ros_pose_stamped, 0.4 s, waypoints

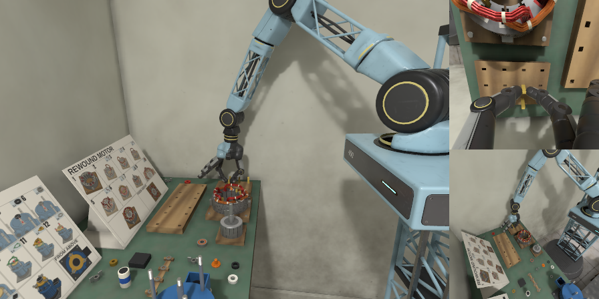R 541 -437 817, 8 -1 -100, 99 -8 8, 6, tips 0 -16 176, 30 123 158, 0 13 178, -30 124 157. Base. Camera 438 639 1292, 10 -95 -30, -99 -10 -4
pose: {position: {x: 0.5414, y: -0.4375, z: 0.8167}, orientation: {x: 0.734, y: 0.677, z: 0.026, w: 0.032}}
gripper: {position: 0.0057}
thumb: {thumb_x: 0.0000, thumb_y: -0.0157, thumb_z: 0.1761}
index: {index_x: 0.0303, index_y: 0.1235, index_z: 0.1581}
middle: {middle_x: 0.0000, middle_y: 0.0133, middle_z: 0.1783}
ring: {ring_x: -0.0303, ring_y: 0.1244, ring_z: 0.1568}
base: {forward: 0.0000, left: 0.0000, turn_left: 0.000}

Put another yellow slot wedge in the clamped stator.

pose: {position: {x: 0.5414, y: -0.4375, z: 0.8207}, orientation: {x: 0.734, y: 0.677, z: 0.025, w: 0.032}}
gripper: {position: 0.0000}
thumb: {thumb_x: 0.0000, thumb_y: -0.0030, thumb_z: 0.1707}
index: {index_x: 0.0303, index_y: 0.1158, index_z: 0.1647}
middle: {middle_x: 0.0000, middle_y: -0.0063, middle_z: 0.1690}
ring: {ring_x: -0.0303, ring_y: 0.1172, ring_z: 0.1630}
base: {forward: 0.0001, left: 0.0000, turn_left: 0.000}
